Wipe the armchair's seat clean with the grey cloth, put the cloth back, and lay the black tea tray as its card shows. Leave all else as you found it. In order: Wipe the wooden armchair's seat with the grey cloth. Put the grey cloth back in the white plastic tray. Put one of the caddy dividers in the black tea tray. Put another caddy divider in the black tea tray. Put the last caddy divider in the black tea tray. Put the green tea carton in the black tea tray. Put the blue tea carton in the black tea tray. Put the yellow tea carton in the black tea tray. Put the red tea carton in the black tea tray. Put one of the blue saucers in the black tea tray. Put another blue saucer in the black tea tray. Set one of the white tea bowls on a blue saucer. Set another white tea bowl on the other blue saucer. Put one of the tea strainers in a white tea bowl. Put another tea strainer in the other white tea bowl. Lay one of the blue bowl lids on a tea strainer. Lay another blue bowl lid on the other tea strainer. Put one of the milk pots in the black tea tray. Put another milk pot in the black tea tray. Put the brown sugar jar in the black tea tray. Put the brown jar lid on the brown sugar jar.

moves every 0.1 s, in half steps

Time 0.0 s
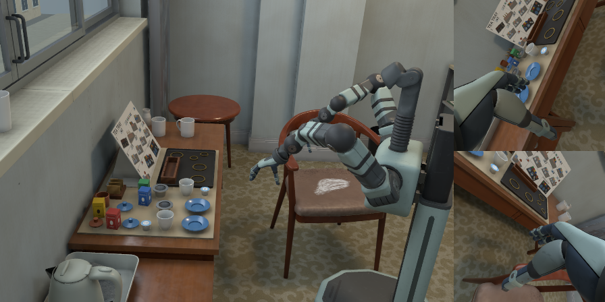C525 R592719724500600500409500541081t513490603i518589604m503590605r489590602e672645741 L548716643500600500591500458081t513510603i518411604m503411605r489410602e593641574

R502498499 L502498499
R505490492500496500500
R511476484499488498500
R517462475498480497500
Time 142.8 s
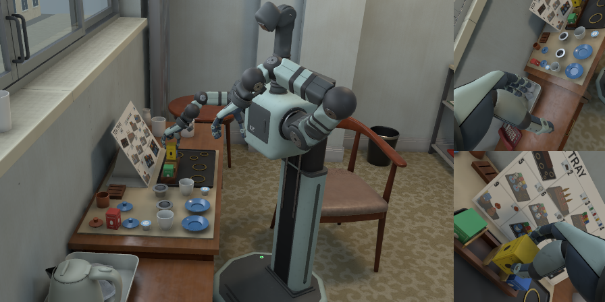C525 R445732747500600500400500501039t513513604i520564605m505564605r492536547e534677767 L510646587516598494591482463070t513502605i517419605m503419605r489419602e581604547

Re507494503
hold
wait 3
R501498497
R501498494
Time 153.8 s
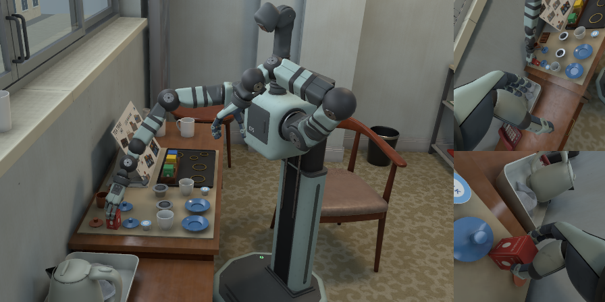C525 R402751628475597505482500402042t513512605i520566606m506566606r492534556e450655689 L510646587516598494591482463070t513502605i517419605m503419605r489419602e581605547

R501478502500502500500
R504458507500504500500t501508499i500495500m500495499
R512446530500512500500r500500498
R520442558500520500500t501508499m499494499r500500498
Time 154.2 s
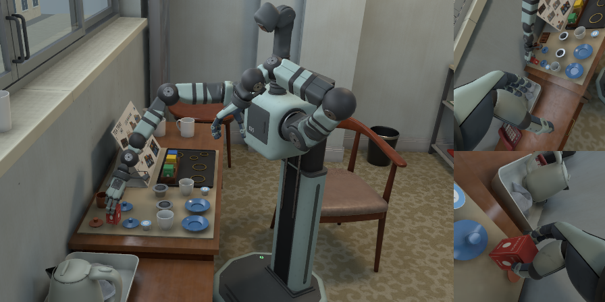C525 R403744630475597506478500402039t513514604i520566606m506566605r492534552e450648692 L510647587516598494591482463070t513502605i517419605m503419605r489419602e581605547

R528450582500526500500t500508499r500500498e504444581
R533460593500530500500r500500498e509456589
R534470599500532500500
R534474599500534500500r500500498
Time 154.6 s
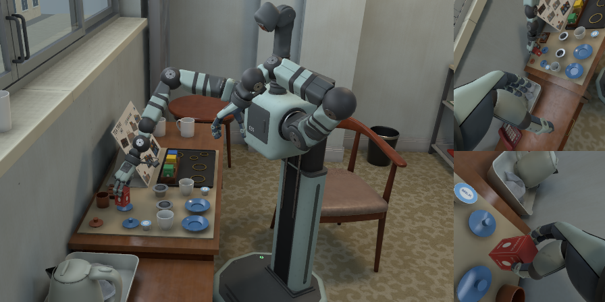C525 R408736646476597510461500408039t513514604i520565606m505565605r492534550e451637710 L510646587516598494591482463070t513502605i517419605m503419605r489419602e581604547

R534478599500536500500
R533480597500538500500
R534482595500538500500r500501498
R533484593502538499500
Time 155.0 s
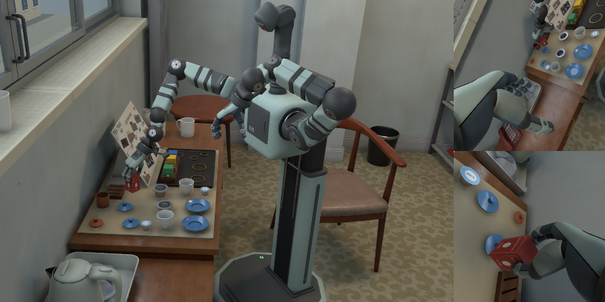C525 R415731669480597516436499423039t513514604i520565606m505565605r492534548e457633727 L510646587516598494591482463070t513502605i517419605m503419605r489419602e581604547

R532486591502538499500e537500569
R532486588500536500500e540510571
R533486590500538500500m500496499r500501500e545514571
R533486590500538500500
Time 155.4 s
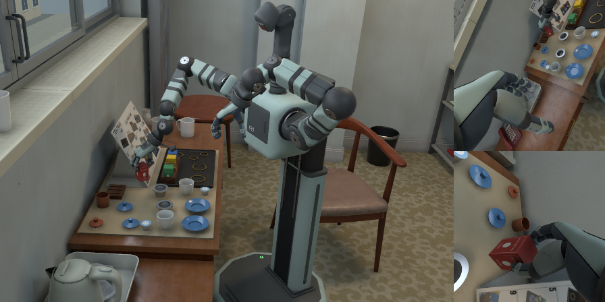C525 R421729688485597521417500444039t513514604i520565606m505565605r492535547e466634743 L510646587516598494591482463070t513502605i517419605m503419605r489419602e581604547

R536488586503536501500
R535488582503534501500
R529490569502528499500e560550557
R524494549500520500500e543524534
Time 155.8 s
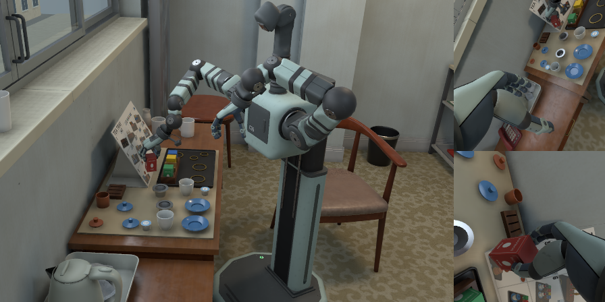C525 R427727704490596524407500463039t513514604i520565606m505565605r492536547e479643757 L510646587516598494591482463070t513502605i517419605m503419605r489419602e581604547

R520494539500514500500e517472508
R518492540503514501500e505436492
R522494543502516499500e500434486
R532494558500520500500e500418474
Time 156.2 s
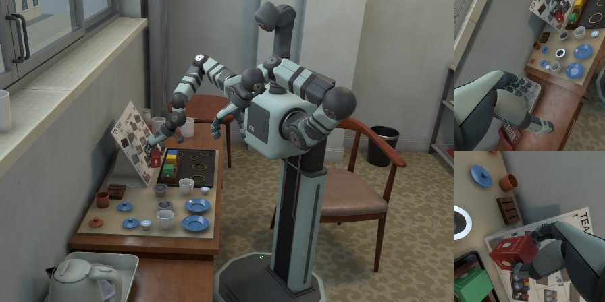C525 R431726713494596526403500475039t513514604i520565606m505565605r492536547e481634757 L510646587516598494591482463070t513502605i517419605m503419605r489419602e581604547

R546494577500528500500e504402465
R556498585501530502500e501410457
R564510578500528500500t499508499e492440458
R551524555500522500500e481478470
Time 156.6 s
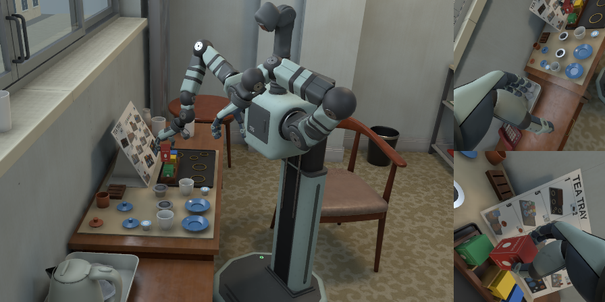C525 R440726728498596526400500492039t513514604i520565606m505565605r492536547e481616749 L510646587516598494591482463070t513502605i517419605m503419605r489419602e581604547

R533534529500516500500e470514483
R515530509e477522493
hold
R503502501
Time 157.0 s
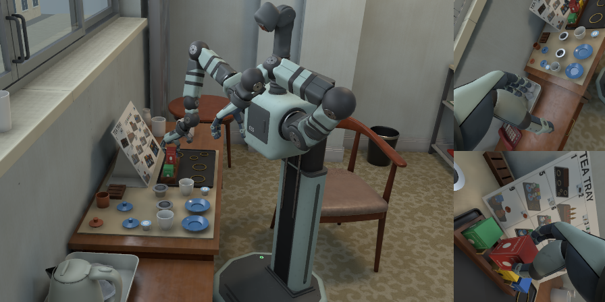C525 R446732733501597526400500502039t512514604i520565606m505565605r492536547e477619747 L509647587517598494591482463070t513502605i517419605m503419605r489419602e581604547

hold
hold
hold
hold
R502498499
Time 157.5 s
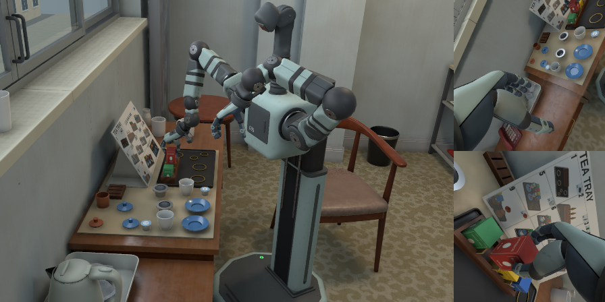C525 R446732733501597526400500502039t512514604i520565606m505565605r492536547e477619747 L510646587516598494591482463070t513502605i517419605m503419605r489419602e581604547

R501498497
hold
hold
R496504505497506499500e491504494
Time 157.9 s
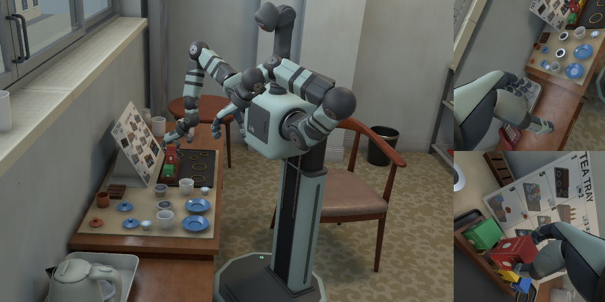C525 R446732733500596526400500502039t512514604i520565606m505565605r492536547e477619747 L510646587516598494591482463070t513502605i517419605m503419605r489419602e581604547

R489510509497510499500e485508491
R490516506e482514490
R498520501e485518495
R503518501e489520502
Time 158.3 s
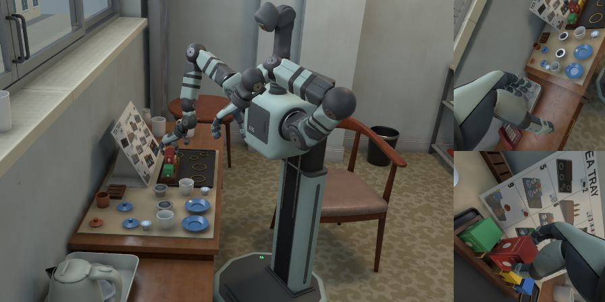C525 R444735734502597525400501506039t512514604i520565606m505565605r492536547e474621745 L510647587516598494591482463070t513502605i517419605m503419605r489419602e581604547

R503516501498500501500e494518506
R503510501t501508499m501495499e499512506
hold
hold
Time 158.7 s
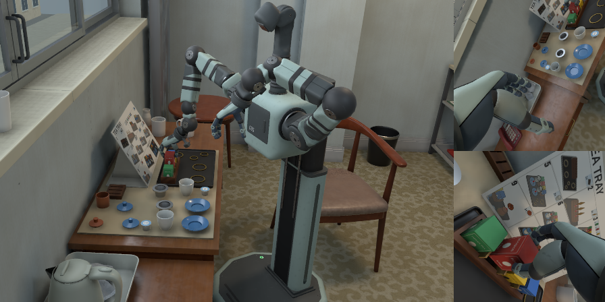C525 R444738734502597524400500506039t512514604i520565606m506565605r492536547e473624746 L510646587516598494591482463070t513502605i517419605m503419605r489419602e581604547

hold
hold
R503504501
R501512502498500501500
R501522502
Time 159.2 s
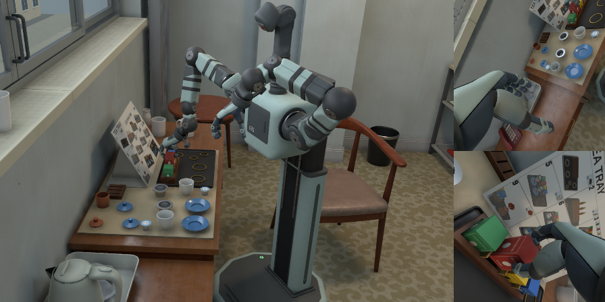C525 R444739734502597524400500506039t512514604i520565606m506565605r492536547e473625747 L510646587516598494591482463070t513502605i517419605m503419605r489419602e581604547

R503528501
R502530499
R502530499
R502528499
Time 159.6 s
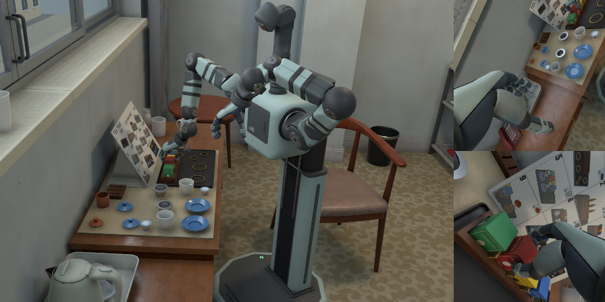C525 R444745734502597524400500506039t512514604i520565606m506565605r492536547e473632750 L510646587516598494591482463070t513502605i517419605m503419605r489419602e581604547

R502526499t502508499
hold
R503504501
hold
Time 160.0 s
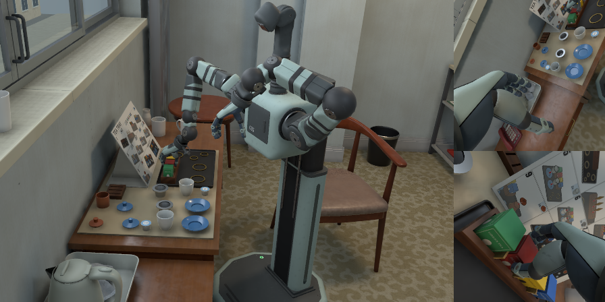C525 R444749734501597524400500506039t513514604i520565605m506565605r492536547e474637752 L510646587516598494591482463070t513502605i517419605m503419605r489419602e581604547

hold
Rt500507499m499497499
Rt500502500i500499500m500499500
Rt500499500i500501500m500501500
hold
Rt500499500i500501500m500501500
Rt500499500i500501500m500501500
Rt500497500i500503500m500503500
Rt500494500i500507500m500506500r500499502
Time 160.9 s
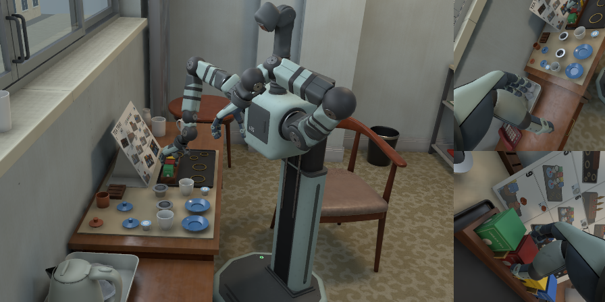C525 R444749734502597524400500506045t513511604i520568606m506568605r492536547e474637752 L510646587516598494591482463070t513502605i517419605m503419605r489419602e581604547

Rt500494500m500506500r500499504
Rr500499504
Rm499502500r500499505
Rr500499504
